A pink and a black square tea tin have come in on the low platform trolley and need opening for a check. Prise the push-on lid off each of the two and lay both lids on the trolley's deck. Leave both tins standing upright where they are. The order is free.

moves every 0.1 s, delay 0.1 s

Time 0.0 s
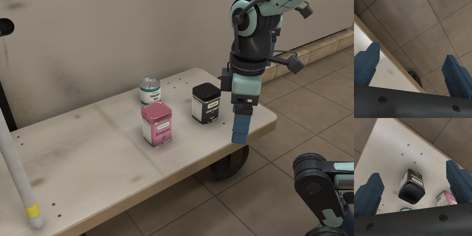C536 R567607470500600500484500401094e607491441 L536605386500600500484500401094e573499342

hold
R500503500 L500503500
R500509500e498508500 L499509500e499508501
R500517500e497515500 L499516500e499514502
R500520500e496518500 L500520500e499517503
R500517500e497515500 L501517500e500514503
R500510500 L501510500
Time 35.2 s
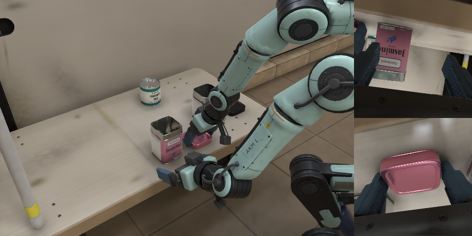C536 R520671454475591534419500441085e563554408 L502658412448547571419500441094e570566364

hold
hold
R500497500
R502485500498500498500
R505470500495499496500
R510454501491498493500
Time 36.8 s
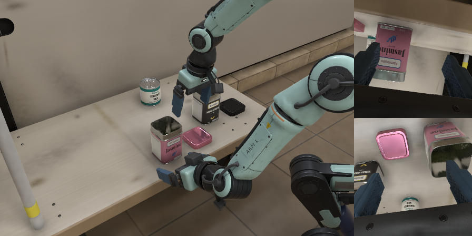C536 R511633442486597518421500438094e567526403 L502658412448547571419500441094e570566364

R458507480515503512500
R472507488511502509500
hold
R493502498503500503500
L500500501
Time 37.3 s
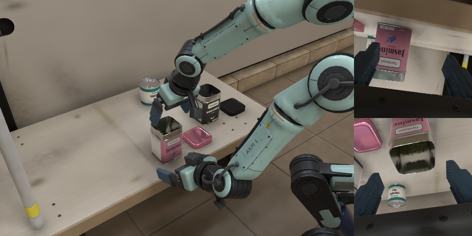C536 R498635435476591534419500442094e565536387 L502658412448547571419500441094e570566364

hold
hold
R499511502 L500500500
R498522503
R497531505
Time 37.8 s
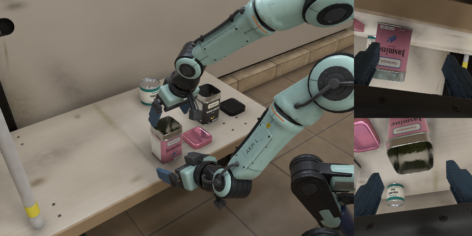C536 R497636436475590534419500441094e564537387 L502658412448547571419500441094e570566364

R496532505
R497528504
R498522504
R498514502
hold
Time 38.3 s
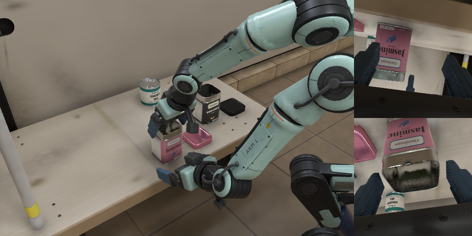C536 R496647437475591534419500441094e563547389 L502658412448547571419500441094e570566364

R499502500
R500500500500500500460
R501500500500500500460
R500500500500500500460
R500500500500500500490
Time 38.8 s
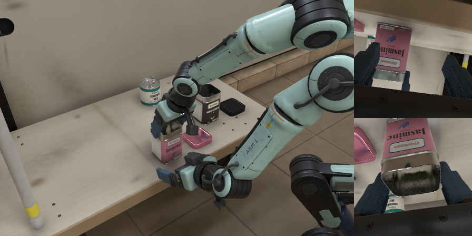C536 R496648437475590534419500441073e563549390 L502658412448547571419500441094e570566364

R500500500500500500490
R500500500500500500490
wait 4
R500496501
R499493503
R495491510
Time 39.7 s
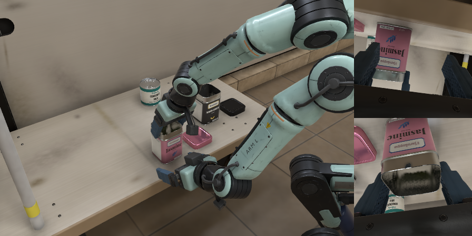C536 R496648438475591534419500441073e563549390 L502658412448547571419500441094e570566364

R491492517
R488495527
R486498533
R485500534
R485501533
